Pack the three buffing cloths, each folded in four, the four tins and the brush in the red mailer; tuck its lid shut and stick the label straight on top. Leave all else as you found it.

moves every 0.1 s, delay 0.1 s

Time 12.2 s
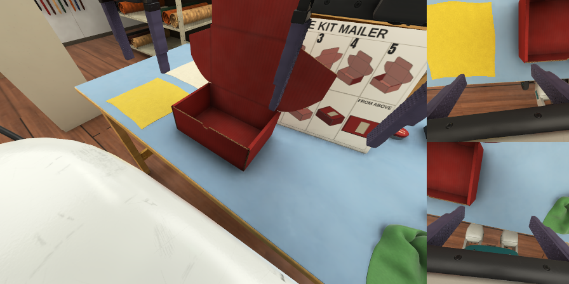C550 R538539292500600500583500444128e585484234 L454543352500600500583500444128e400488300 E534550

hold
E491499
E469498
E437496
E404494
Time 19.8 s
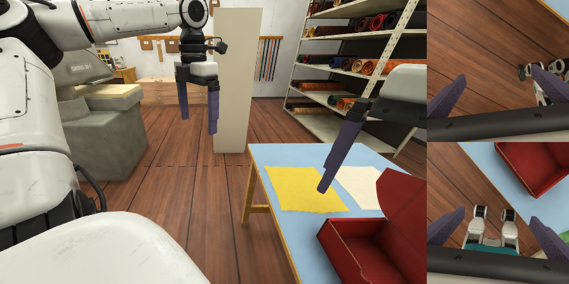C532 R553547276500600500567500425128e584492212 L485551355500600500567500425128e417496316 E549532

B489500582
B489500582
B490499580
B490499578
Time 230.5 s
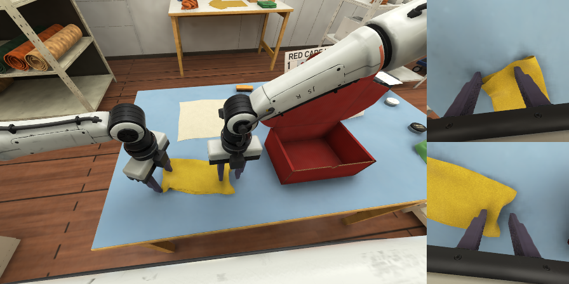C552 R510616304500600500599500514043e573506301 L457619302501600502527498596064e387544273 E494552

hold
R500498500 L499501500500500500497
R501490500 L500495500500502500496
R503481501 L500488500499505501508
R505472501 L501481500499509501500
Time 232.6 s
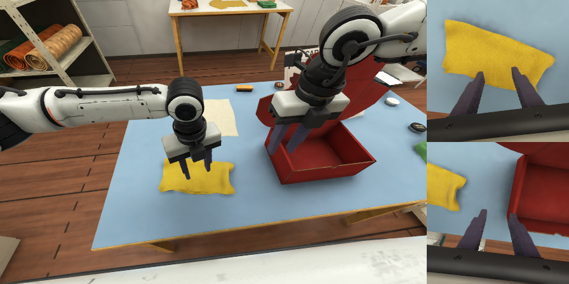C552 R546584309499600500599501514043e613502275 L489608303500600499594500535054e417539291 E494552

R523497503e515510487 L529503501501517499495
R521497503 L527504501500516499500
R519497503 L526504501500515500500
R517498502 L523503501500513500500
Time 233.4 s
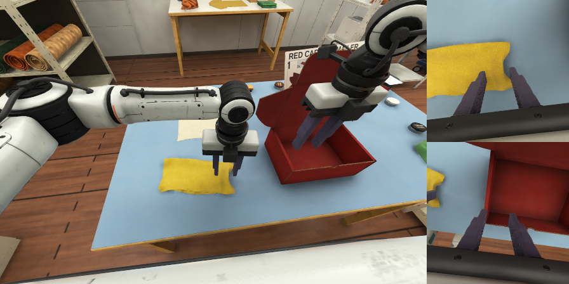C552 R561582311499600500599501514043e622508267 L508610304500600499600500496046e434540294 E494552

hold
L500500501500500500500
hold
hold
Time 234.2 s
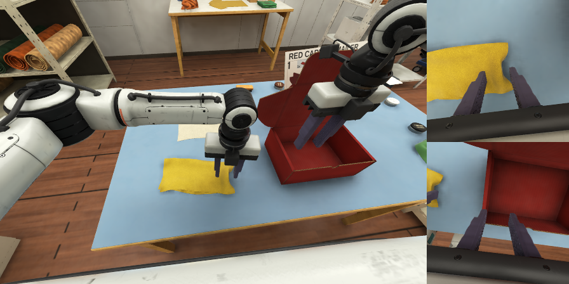C552 R561582311500600500599500514043e622508267 L508615304496600500600504494046e436541294 E494552

L500510500
L500508500
L500506500
L500504500
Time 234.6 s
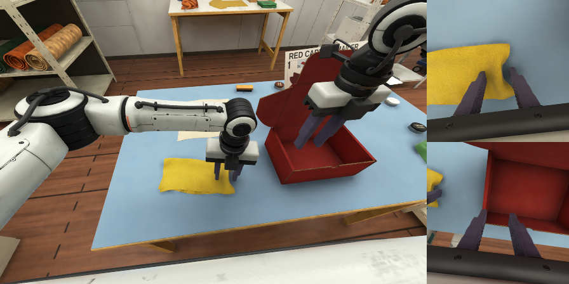C552 R561582311500600500599500514043e622508267 L508619304496600500600504494046e436543293 E494552

L500503500
hold
L500503500500500500496
hold
L499503500500500500492
L498503500
L497503500500500500488
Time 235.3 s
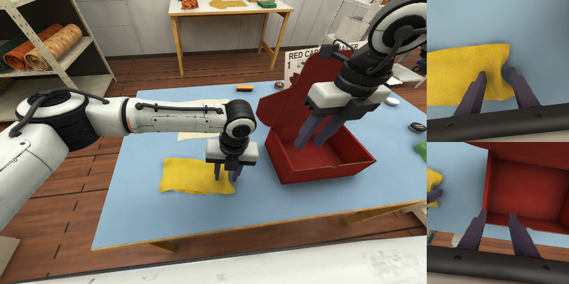C552 R561582311500600500599500514043e622508267 L508619304497600500600503494043e436543294 E494552

L497503500
L497503500500500500496
L497503500
L497503500500500500496
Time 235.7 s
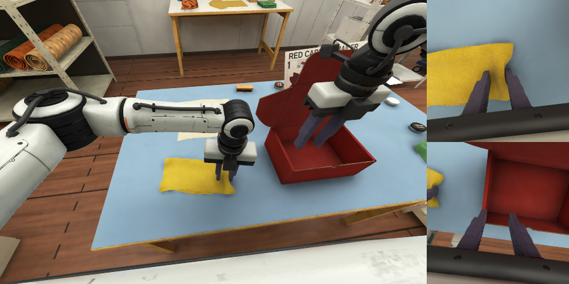C552 R561582311500600500599500514043e622508267 L507619304497600501600504494030e435543294 E494552

hold
L497503500499500500497
L496503500
L496504500500499500496
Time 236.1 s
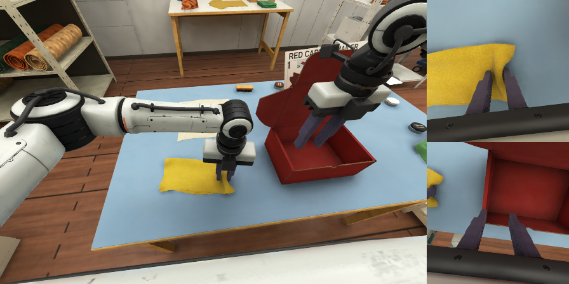C552 R561582311500600500599500514043e622508267 L506619304496600500600504494023e434543294 E494552

L496504500
L497504500500500500496
L496504500
L495503500500500500492
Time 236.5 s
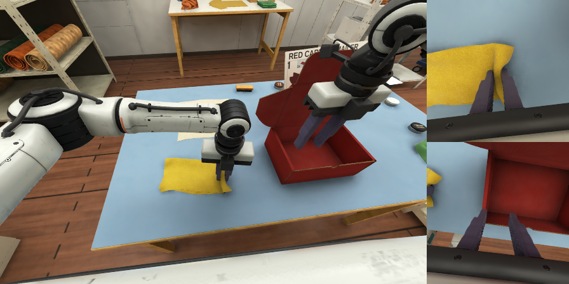C552 R561582311500600500599500514043e622508267 L505619304497600501600503495016e433543293 E494552

L494503500500500500492
L495503501499500501495
L495502501499500501495
hold
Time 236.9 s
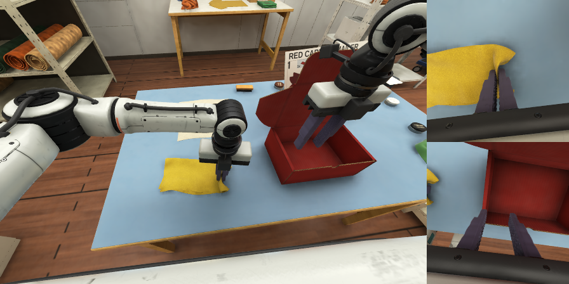C552 R561582311500600500599500514043e622508267 L504619304497600500600503494005e432543293 E494552

L497501500
hold
hold
hold
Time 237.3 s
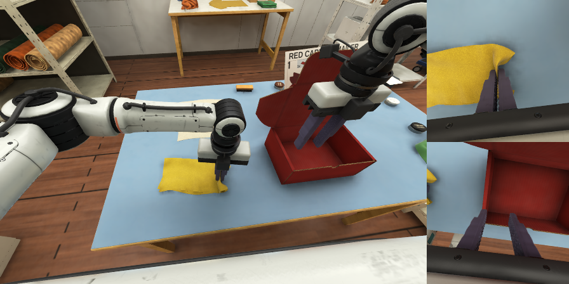C552 R561582311500600500599500514043e622508267 L503619304497600500600503494004e432543293 E494552

L497496501500500498500
L495491501500500496500
L494485501500500493500
L493481500500500491500
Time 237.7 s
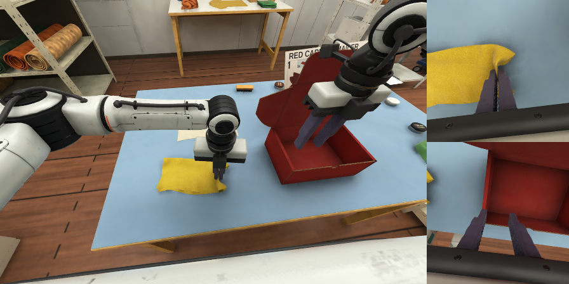C552 R561582311500600500599500514043e622508267 L501615304503600500600497494004e426542292 E494552

L492482501499500491500
L491485501499500491500
L489488500499500491500
L488489500499500491500e469498489
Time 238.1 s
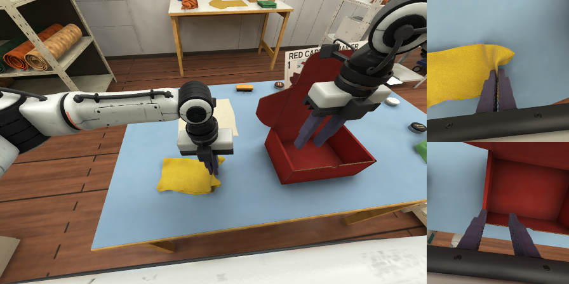C552 R561582311500600500599500514043e622508267 L497608305517599499598483494004e412542289 E494552

L487490501499500491500e471498488
L486491502499500491500e469503485
L485494501499500491500
L485495501499500491500
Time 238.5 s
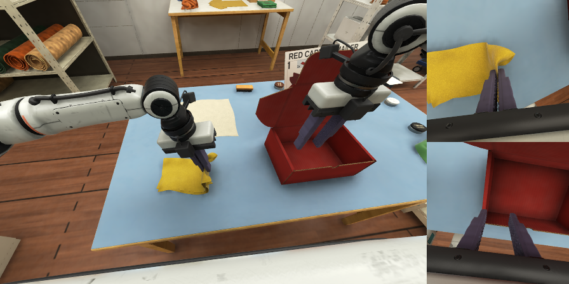C552 R561582311500600500599500514043e622508267 L491605305530595499595470495004e399543283 E494552

L485496500499500491500
L485496501499500491500
L485497501499500491500
L484497501499500491500
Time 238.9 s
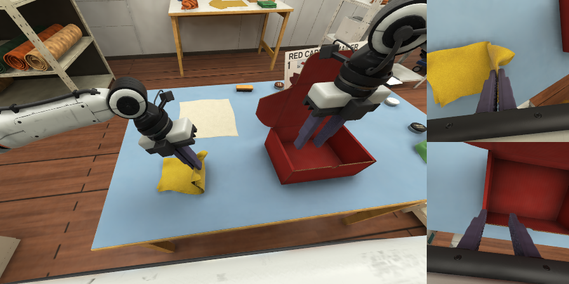C552 R561582311500600500599500514043e622508267 L485603306543590498590457495004e388546274 E494552

L484498501499500491500
L484499501499500491500
L485499501500500491500
L485500501500500490500
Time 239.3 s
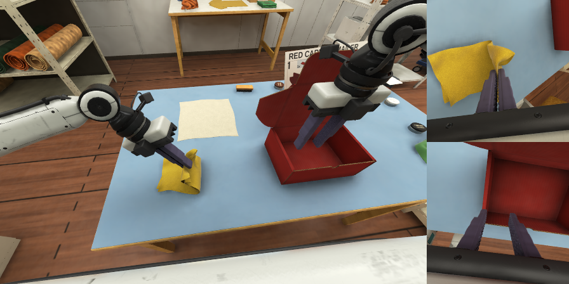C552 R561582311500600500599500514043e622508267 L478602306555583497583445496004e379549264 E494552

L484502501499500490500
L484505502499500490500
L485506501499500490500
L486507501499500490500
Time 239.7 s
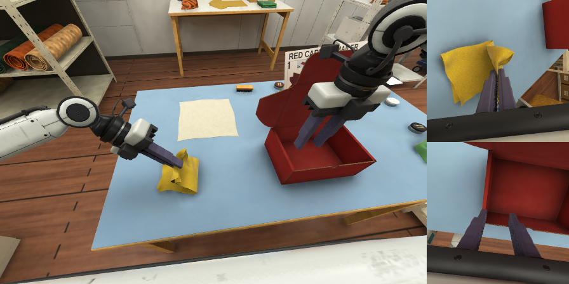C552 R561582311500600500599500514043e622508267 L471604306568574496574432496004e374552254 E494552

L488509501499500490500
L490512501500500491500
L490515500500500492500
L491517500499500492500
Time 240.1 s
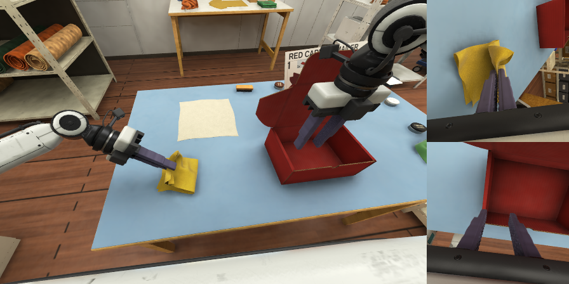C552 R561582311500600500599500514043e622508267 L466609307577563495563423496004e372556248 E494552

L493515501499500493500
L495511501500500496500
L498506500500499498500
hold
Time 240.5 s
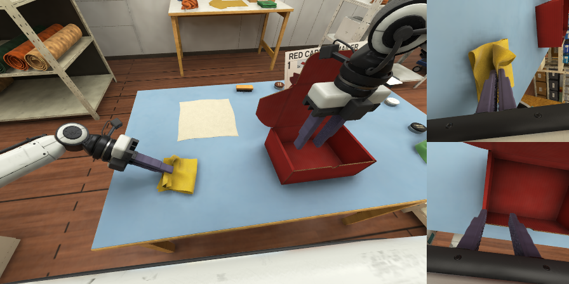C552 R561582311500600500599500514043e622508267 L464614307582557495557418497004e372559246 E494552

L500500500500500500500
hold
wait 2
L501498500500500500515
L502496500500500500531
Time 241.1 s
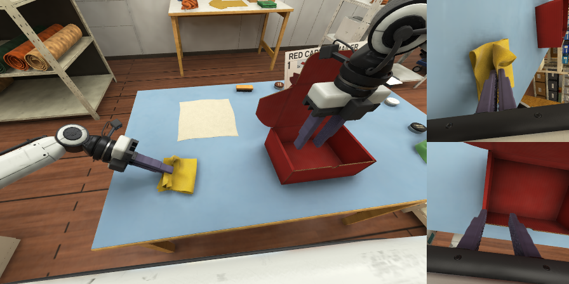C552 R561582311500600500599500514043e622508267 L464613307582557495557418497004e372559246 E494552

L504494500
L505493500500500500534
L506492499
L505493499e499494503
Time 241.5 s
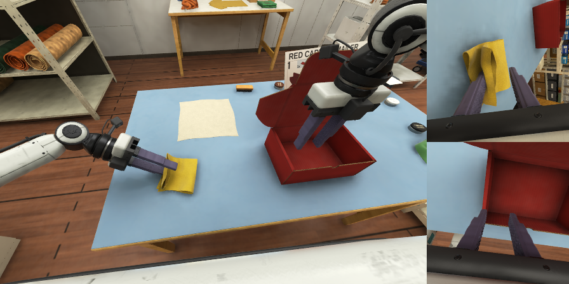C552 R561582311500600500599500514043e622508267 L466610307582557495557418497046e372559247 E494552

L503495500e499494503
Le500499501
hold
hold
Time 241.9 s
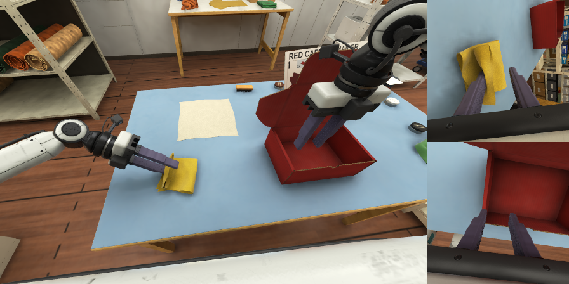C552 R561582311500600500599500514043e622508267 L467609307582557495557418497046e372557247 E494552

hold
L499500500500500502504
L496500500500500505507
L493500500501500509500
L491501501501500513511
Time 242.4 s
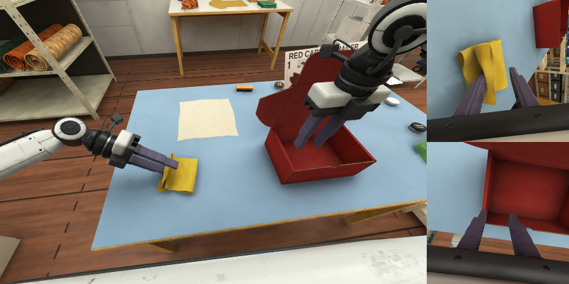C552 R561582311500600500599500514043e622508267 L465609307577563496563423497046e371555248 E494552

L489501501501500515500
L488501500501500517504
L489502500501500518500
L490502501501500517500
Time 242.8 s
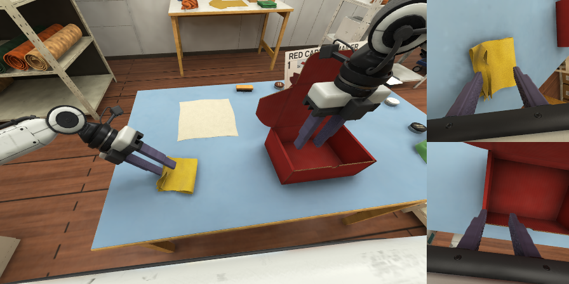C552 R561582311500600500599500514043e622508267 L460610307559580497580441496061e372550252 E494552

L492502501501501516500
L495502500501501516503
L497503500501500516500
L498504500501500517500
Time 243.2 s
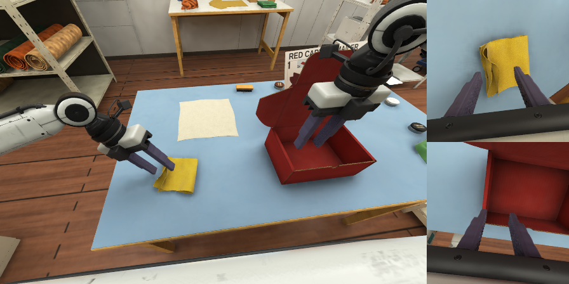C552 R561582311500600500599500514043e622508267 L458611307538592498592462495064e375547259 E494552

L499505500501500517500e516492524
L499506500501500516500e518492524
L499506501501500514500
L500505500501500512503
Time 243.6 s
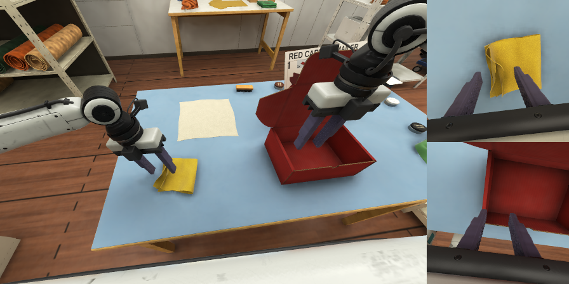C552 R561582311500600500599500514043e622508267 L457613307515599499599485494064e383545269 E494552

L500504500501500509500
L499504500500500507500
L495503501500500504500
L492503500500500503500
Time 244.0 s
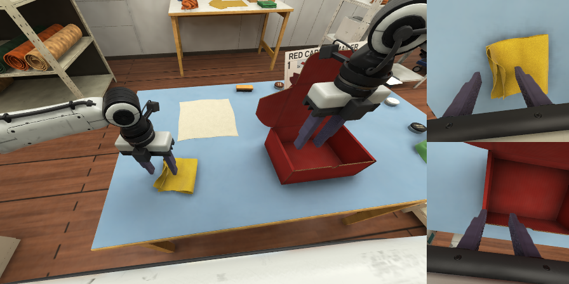C552 R561582311500600500599500514043e622508267 L456615307504600500600496495067e387544273 E494552

L490503500500500502500
L488502500500500502500
L487502501
L488502501500500501500
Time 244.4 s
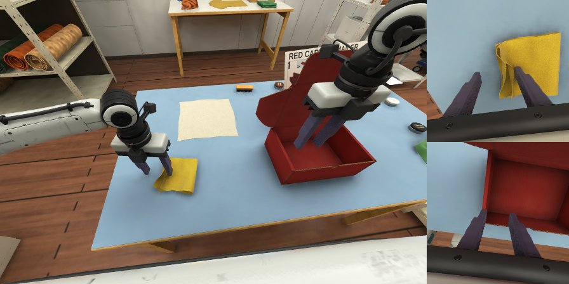C552 R561582311500600500599500514043e622508267 L451616307501600500600499495067e385544271 E494552

L491503501
L493504501
L495504501
L497504500
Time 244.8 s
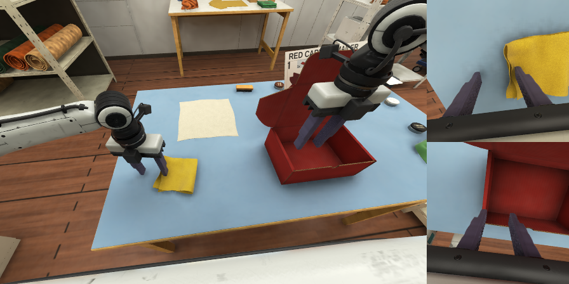C552 R561582311500600500599500514043e622508267 L448618308500600500600500495067e383544269 E494552

L498502500
hold
L500500500
hold
R498500500500500500503 L500499500500500501497
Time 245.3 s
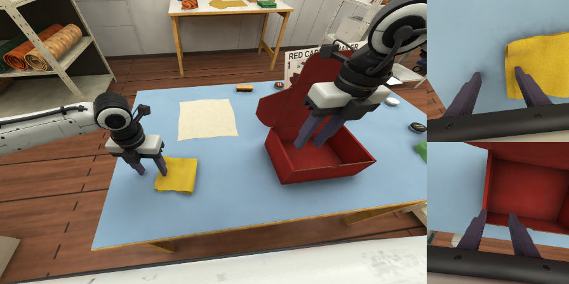C552 R561582311500600500599500514043e622508267 L447618308500600500600500495067e383545269 E494552

R490502499500501500500 L499493500
R481503498500503500506 L499486500500500500494
R471505496500504500500 L498480501
R464506496500505500504 L497478501
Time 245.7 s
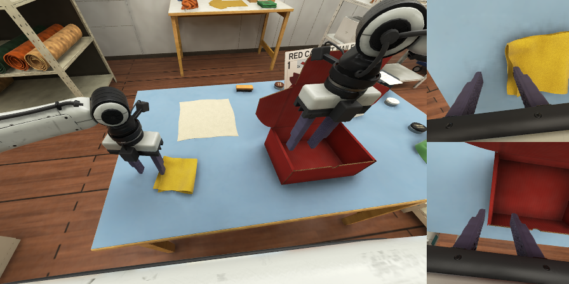C552 R554584310500600500599500510049e617505272 L447613308500600500600500495061e382542269 E494552

R464507497500504500500 L496481502
R466507497500503500504 L495485503500500500495
R465509497500503501500 L493488504
R464510497500503501505 L491489507500499500500
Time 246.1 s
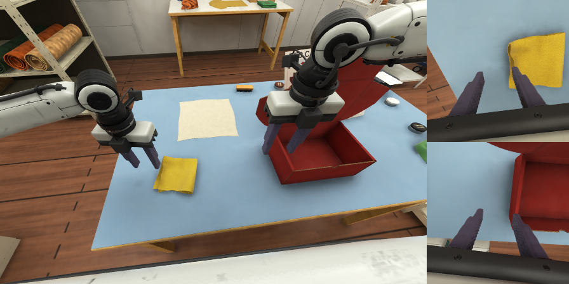C552 R538587308501600500600499504058e606502283 L444605309500600500600500495056e381539268 E494552

R462511497500502501500e467493521 L489490509500498500500e497491498
R461513497500502501504 L488491510500498500496
R461513497501503501500 L487490511500498500500
R461513497501502501505 L486491512500498500500
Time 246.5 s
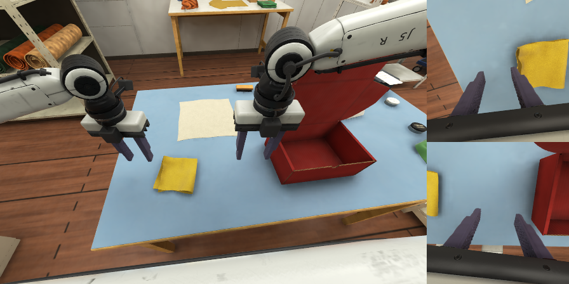C552 R521592307500600500600500500067e590500292 L439601313500600500600500498052e380536267 E494552

R462514498500502500500 L485491512500498500500
R463514498500502500505e462503515 L485492512500498500495
R465513497500502501500e465503511 L485493512500498500500
R467513497500502501504e468505509 L486494512500497500500
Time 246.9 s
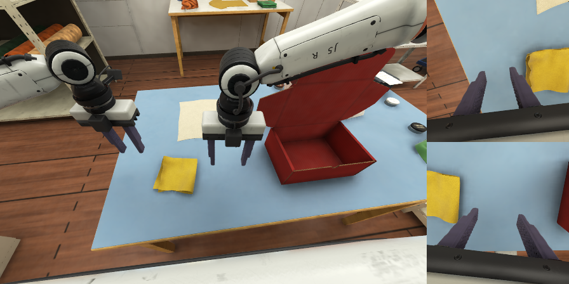C552 R505598306501600500600499497077e573501299 L433598319500600500600500501047e379535266 E494552

R470512498 L487494512
R473510498500501501505 L488495511500498501496
R478508498 L490496509
R482507499501501501504 L492496507501499500497
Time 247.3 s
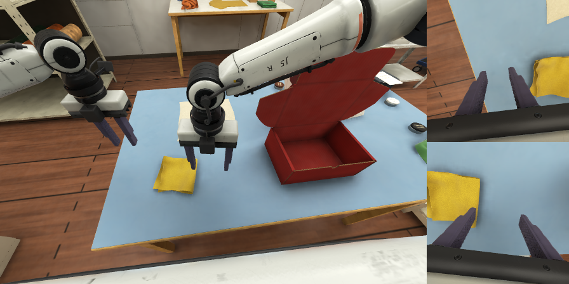C552 R493603305500600499600500496086e561505302 L428595323500600499600500504043e379534266 E494552

R487505500 L494497505501499500500
R492503499 L496499503
L499500502
R499501500
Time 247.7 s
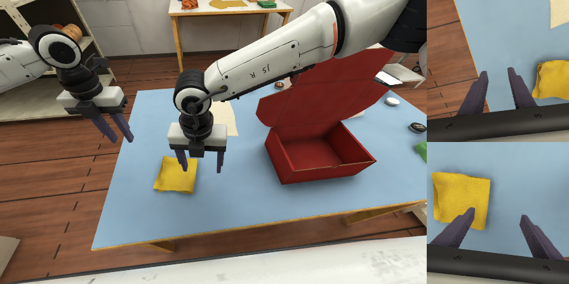C552 R489605304500600500600500495090e557506302 L426595325500600500600500505040e379534266 E494552

hold
R500500500
R499500500500500500489
R494503501500500501500
R488507502500500502479
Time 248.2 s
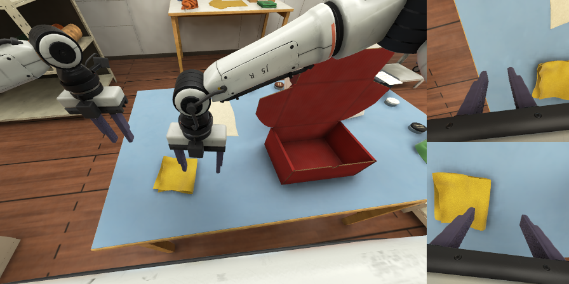C552 R488605305499600500600501495087e557506302 L426595325500600500600500505040e379534266 E494552

R484510503500500502500
R482511504500499502489
R483511503500499503500
R486510502
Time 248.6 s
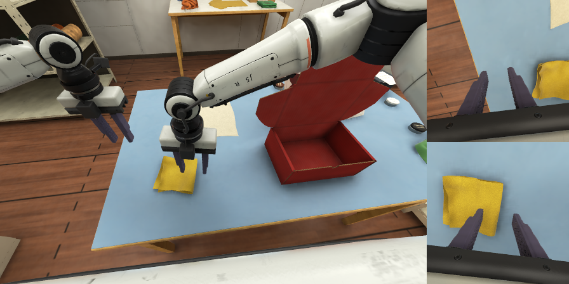C552 R481610306496600500600504496058e552511303 L426595325500600500600500505040e379534266 E494552

R492513501
R497517501501500501500e494506501
R500516500
R501511499
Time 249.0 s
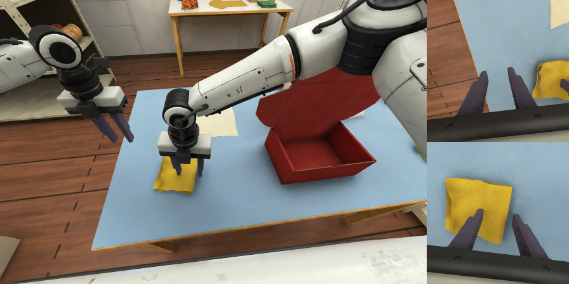C552 R479616306495600500600505496058e549514304 L426595325500600500600500505040e379534266 E494552

R500508500
R500506500
R500505500
R500504500
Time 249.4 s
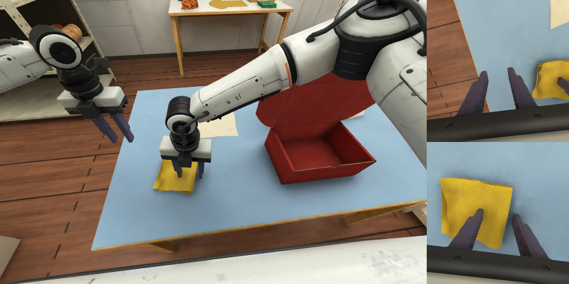C552 R478619306494600501600506496058e548516304 L426595325500600500600500505040e379534266 E494552

R500503500
hold
R500503500500500500496
hold
R500503500500500501493
R499503500
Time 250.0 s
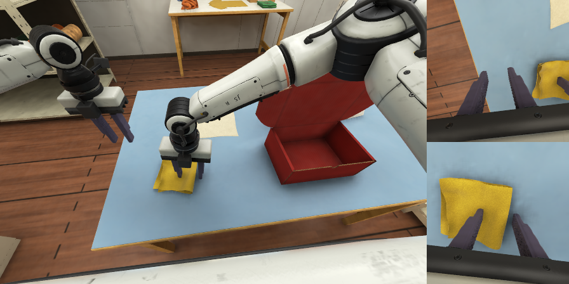C552 R478619306495600501600505496058e548516304 L426595325500600500600500505040e379534266 E494552

R497503500500500501494
R497503500
R497503500500500500497
R496503500
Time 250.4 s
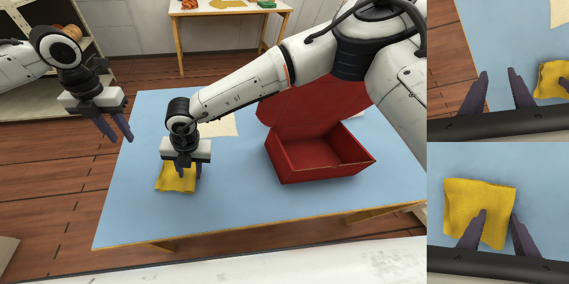C552 R478619306494600501600506496042e547516304 L426595325500600500600500505040e379534266 E494552

R497503500499500500496
R497503500
R498503500500500500496
R497503500
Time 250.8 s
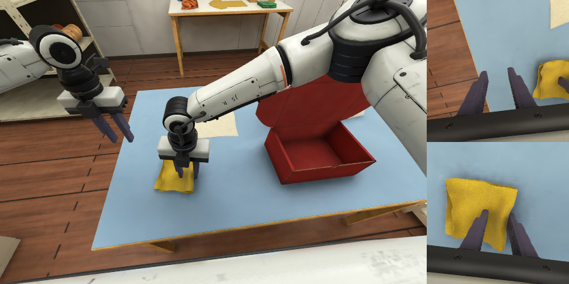C552 R476619306494600500600506496034e547517304 L426595325500600500600500505040e379534266 E494552

R498503500500500499496
R498503500
R498503500500500500496
R498503500500500500500
